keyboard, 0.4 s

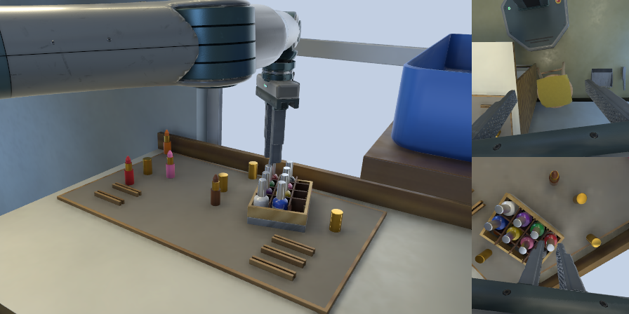R 90 310 814, 1 100 0, -27 0 96, 23. L -623 94 758, 0 100 0, -93 0 38, 128. Base. Camera 419, 1 36 93, 100 -3 0

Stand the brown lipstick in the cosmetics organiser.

R> a54 r15 s21 z15
